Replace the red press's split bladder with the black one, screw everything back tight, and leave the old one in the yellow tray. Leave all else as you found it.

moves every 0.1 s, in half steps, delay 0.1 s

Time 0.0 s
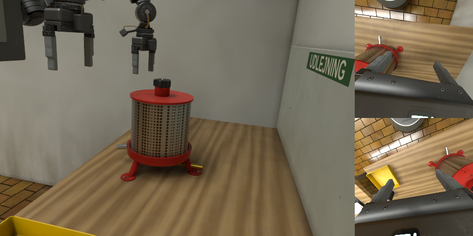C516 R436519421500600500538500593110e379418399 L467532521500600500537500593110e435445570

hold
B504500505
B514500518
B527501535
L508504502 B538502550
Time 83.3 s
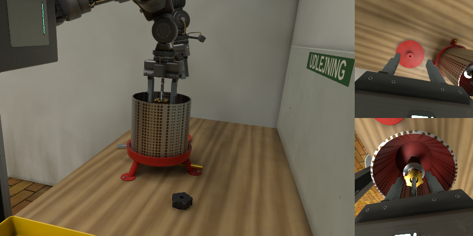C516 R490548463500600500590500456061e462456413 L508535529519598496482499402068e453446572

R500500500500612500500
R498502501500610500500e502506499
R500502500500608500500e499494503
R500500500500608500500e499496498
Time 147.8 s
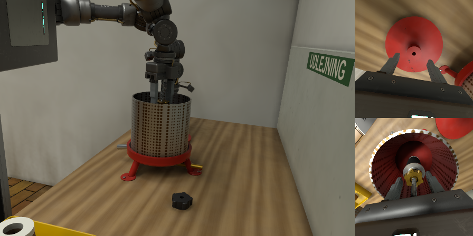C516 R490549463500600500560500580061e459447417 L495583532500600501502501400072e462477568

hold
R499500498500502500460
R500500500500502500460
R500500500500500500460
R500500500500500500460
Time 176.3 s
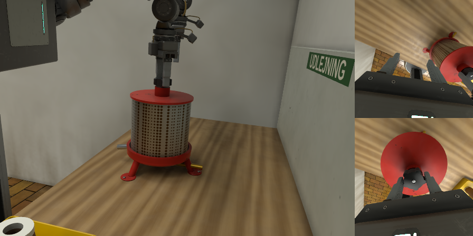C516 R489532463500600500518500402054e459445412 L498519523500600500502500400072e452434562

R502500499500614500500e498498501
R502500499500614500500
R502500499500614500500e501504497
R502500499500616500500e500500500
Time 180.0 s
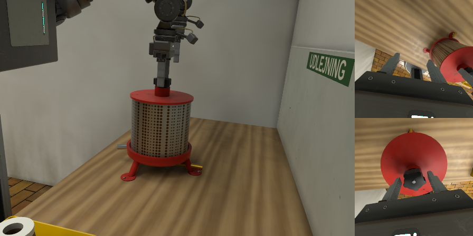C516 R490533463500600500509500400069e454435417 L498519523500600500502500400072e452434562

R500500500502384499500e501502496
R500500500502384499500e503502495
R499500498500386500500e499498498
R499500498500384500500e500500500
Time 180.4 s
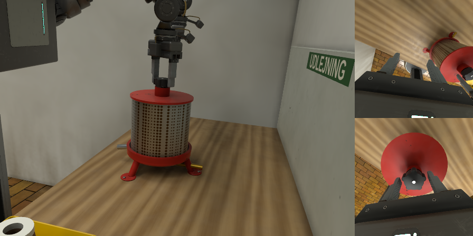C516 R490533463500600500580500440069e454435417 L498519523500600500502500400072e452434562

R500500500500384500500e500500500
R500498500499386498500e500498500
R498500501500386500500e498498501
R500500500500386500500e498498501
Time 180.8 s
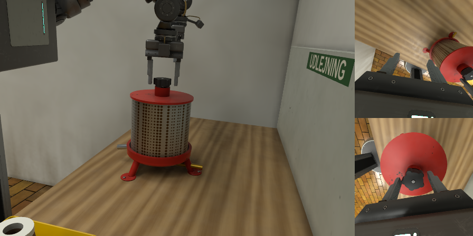C516 R490533463500600500598500520069e454435417 L498519523500600500502500400072e452434562

R500500500500392500500e500500500
R500498500500432500500
R500500500500474500500
hold
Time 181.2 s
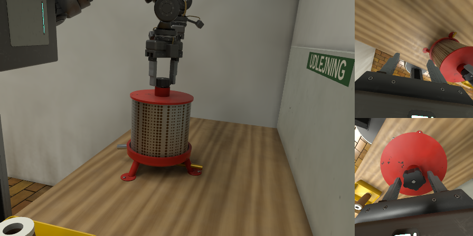C516 R490533463500600500568500573069e453435417 L498519523500600500502500400072e452434562

hold
R498500501500502500460
R498500501500500500460
R500498500500500500460
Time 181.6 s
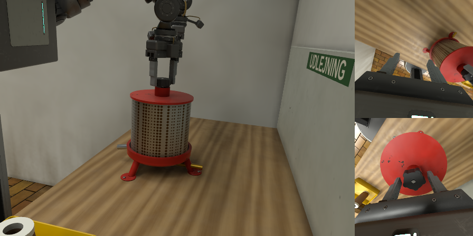C516 R490533463500600500568500573055e453435417 L498519523500600500502500400072e452434562

R500498500500500500460
R500498500500508500490
R500498500500546500490
R500498500500590500490
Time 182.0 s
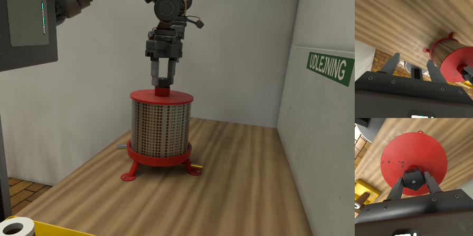C516 R490533463500600500577500564054e454435417 L498519523500600500502500400072e452434562

R500498500500610500500
R500498500500616500500
R500498500500616500500
R500498500500614500500
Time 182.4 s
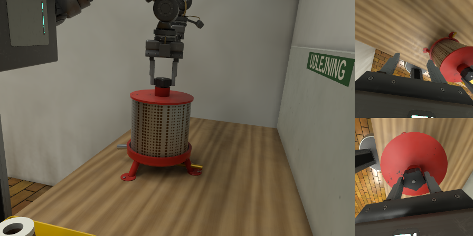C516 R490533463500600500599500487054e457441414 L498519523500600500502500400072e452434562

R502498499500614500500
R502498499500614500500
R502498499500616500500e506516494
R502498499500616500500e501506497
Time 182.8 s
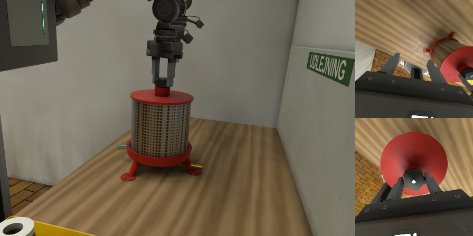C516 R490533463500600500557500418054e459446412 L498519523500600500502500400072e452434562

R502498499500616500500e498498501
R502498499500616500500e500498500
R502498499500614500500e500498500
R502498499500614500500e498496501
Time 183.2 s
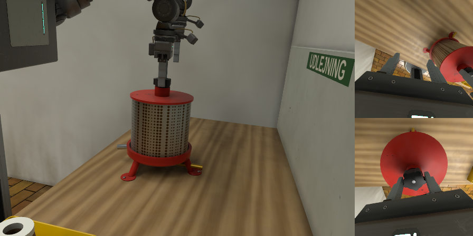C516 R490533463500600500476500403054e460446412 L498519523500600500502500400072e452434562

R502498499500614500500e498498501
R502498499500616500500e498496501
R502498499500614500500
R502498499500614500500e499500498
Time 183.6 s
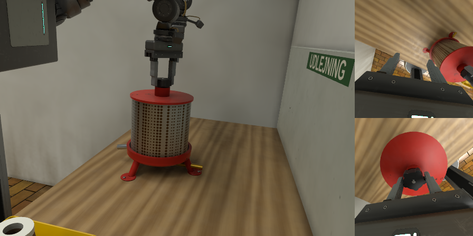C516 R490533463500600500412500452054e460446412 L498519523500600500502500400072e452434562

R501498497500616500500e499498498
R501498497500616500500e498496501
R501498497500616500500e498496501
R501498497500614500500e500498500
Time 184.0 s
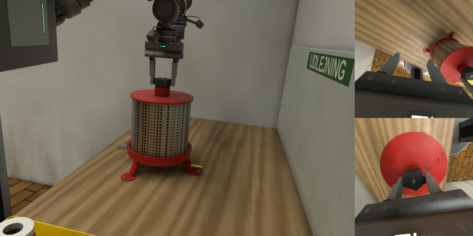C516 R490533463500600500406500533054e459446412 L498519523500600500502500400072e452434562

R501498497500614500500e500498500
R499498498500606500500e501502497
R499498498500570500500
hold
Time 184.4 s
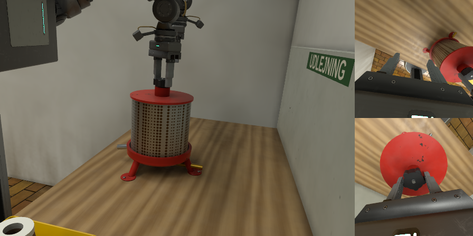C516 R490533463500600500450500587054e460447412 L498519523500600500502500400072e452434562

hold
hold
R499498498500500500515
hold
hold
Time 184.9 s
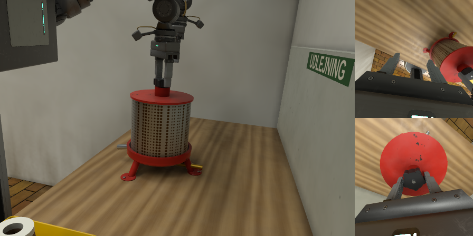C516 R490533463500600500452500588054e460447412 L498519523500600500502500400072e452434562

hold
hold
hold
R501500502500474500500
R500500500500430500500
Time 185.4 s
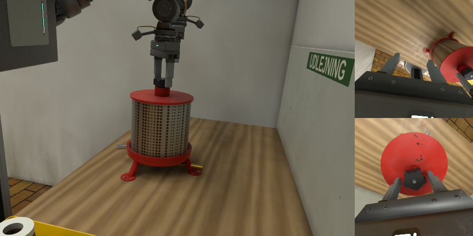C516 R490533463500600500450500587069e460447412 L498519523500600500502500400072e452434562

R500500500500398500500e488474508
R500500500500386500500
R498500501500384500500
R498500501500386500500e487474511
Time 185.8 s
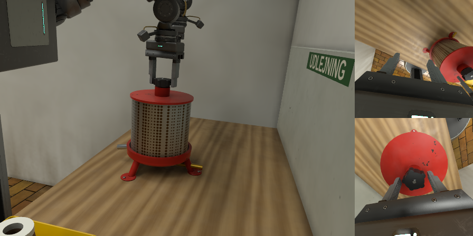C516 R490533463500600500409500541069e458443413 L498519523500600500502500400072e452434562

R500500500500386500500
R500498500500386500500
R500498500502386499500e484472514
R500500500502386499500e488480508
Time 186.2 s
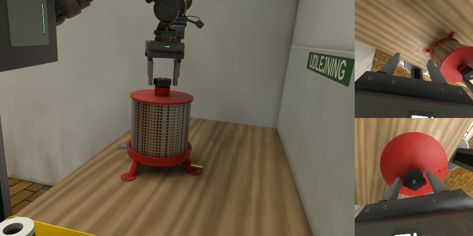C516 R490533463500600499408500460069e455438416 L498519523500600500502500400072e452434562

R499498498500386500500e496494501
R499500498500386500500e500500500
R500500500500386500500e501502497
R500500500499384498500
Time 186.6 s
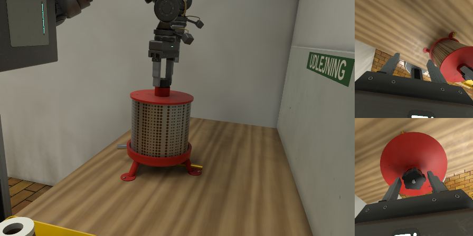C516 R490533463500600500478500402069e454435417 L498519523500600500502500400072e452434562

R500498500502386499500e498496501
R500498500500386500500e503502495
R500500500500386500500e504508494
R500500500500386500500
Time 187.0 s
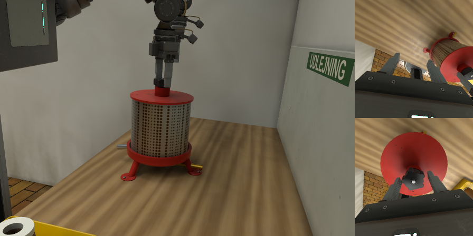C516 R490533463500600500558500418069e454435417 L498519523500600500502500400072e452434562

R500500500500384500500e498498501
R500498500500384500500e503502497
R498500501500386500500e504504494
R499500498500386500500e500500500
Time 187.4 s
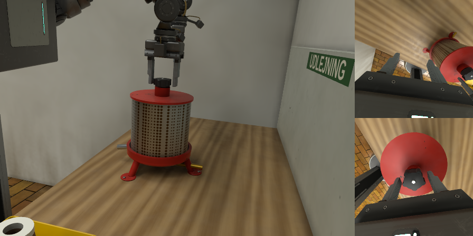C516 R490533463500600500599500489069e454435417 L498519523500600500502500400072e452434562

R500502500500386500500e498500501
R500500500500386500500e498500501
R500498500500410500500e501502497
R500498500500454500500
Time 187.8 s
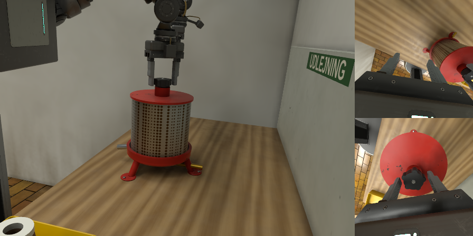C516 R490533463500600500581500558069e454435417 L498519523500600500502500400072e452434562

R500500500
hold
hold
R500500500500500500460
R500500500500500500460
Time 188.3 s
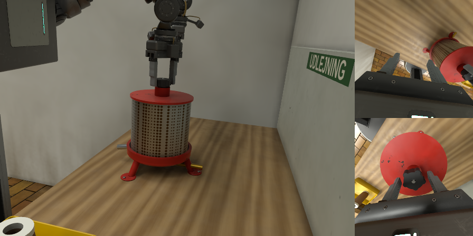C516 R490533463500600500568500573069e454436417 L498519523500600500502500400072e452434562

R500500500500500500460
R497500499500500500460
R500500500500500500460
R500500500500500500490
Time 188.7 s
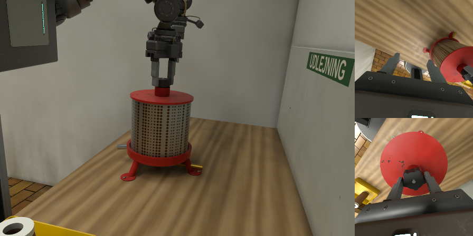C516 R490533463500600500568500573054e454436417 L498519523500600500502500400072e452434562

R500500500502526499490
R500500500500570500490
R500500500500602500500
R501500502500614500500
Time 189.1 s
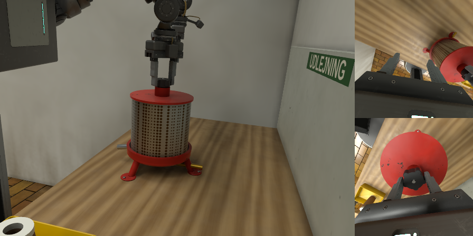C516 R490533463500600500588500547054e456438415 L498519523500600500502500400072e452434562

R501500502500614500500
R501500502500614500500
R501500502500616500500
R503500501500616500500
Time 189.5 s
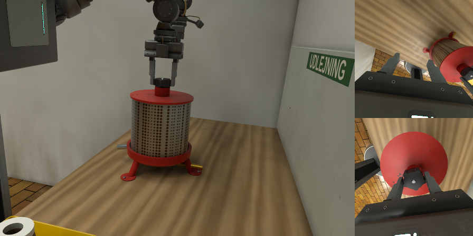C516 R490533463500600500594500466054e459444413 L498519523500600500502500400072e452434562

R503500501500614500500e508518491
R503500501500616500500e503506497
R503500501500616500500e498496501
R502500499500614500500e498496501
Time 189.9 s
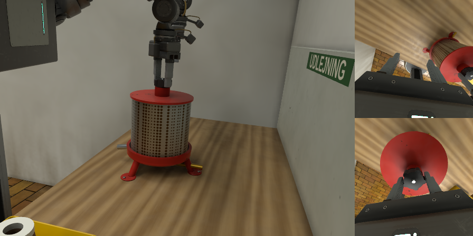C516 R489533463500600500538500407054e460446412 L498519523500600500502500400072e452434562

R502500499500614500500e498498501
R504500499500614500500e500500500
R504500499500614500500e502504499
R504500499500616500500e501500502
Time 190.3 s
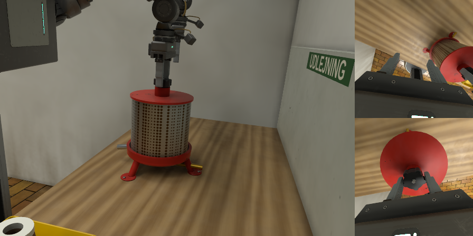C516 R489533463500600500457500410054e460446412 L498519523500600500502500400072e452434562

R504500499500616500500e500500500
R501500497500614500500e499496503
R501500497500614500500e499496503
R501500497500616500500e500500500
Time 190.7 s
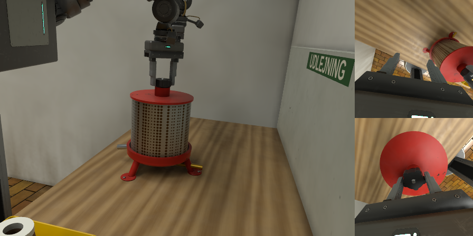C516 R490533464500600500404500471054e459446412 L498519523500600500502500400072e452434562

R501500497500616500500e502504499
R501500497500614500500e502504499
R501500497500614500500e500500500
R499500498501616502500e500500500
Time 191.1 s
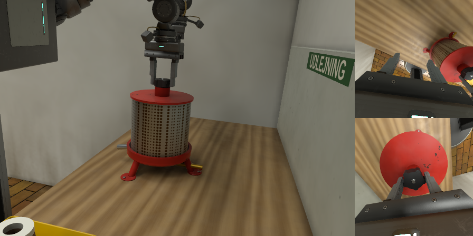C516 R490533464500600500410500543054e460446412 L498519523500600500502500400072e452434562

R499500498501590502500
R499500498501546502500
hold
hold
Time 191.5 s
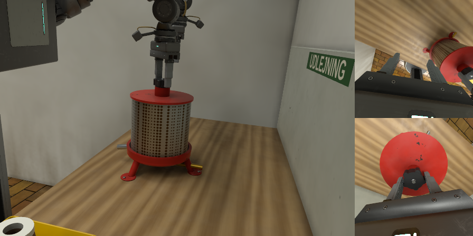C516 R490533463500600500452500588054e460447412 L498519523500600500502500400072e452434562

R499500498500500500515
hold
hold
hold
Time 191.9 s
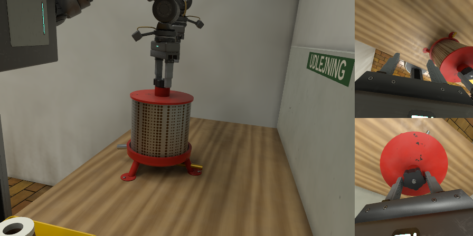C516 R490533463500600500452501588065e460447412 L498519523500600500502500400072e452434562

R498500501501490502500
R498500501500452500500
R500498500500412500500
R500498500500390500500
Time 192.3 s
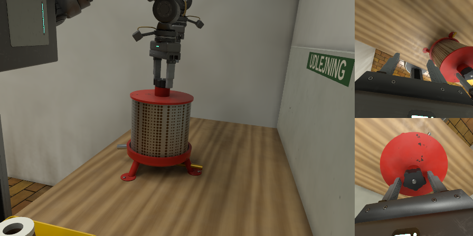C516 R490533463500600500433500575069e459446412 L498519523500600500502500400072e452434562

R500498500500386500500e487472511
R500500500500386500500
R500500500500384500500
R500500500500384500500e485472511
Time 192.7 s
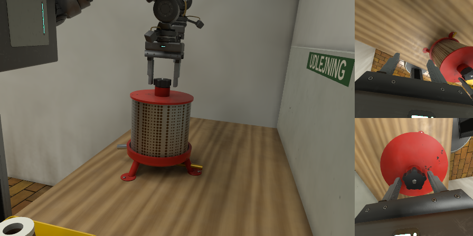C516 R490533463500600500400500501069e457440414 L498519523500600500502500400072e452434562

R500500500500386500500
R500498500502386499500
R498500501502386499500e491486505
R499498498500386500500e496494501
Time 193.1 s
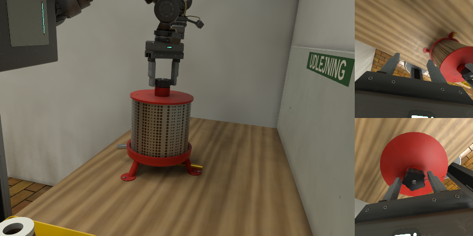C516 R490533463500600500433500426069e454436417 L498519523500600500502500400072e452434562

R500500500500386500500
R500500500500386500500e500500500
R500500500499388498500e503504495
R500498500502386499500e501500496
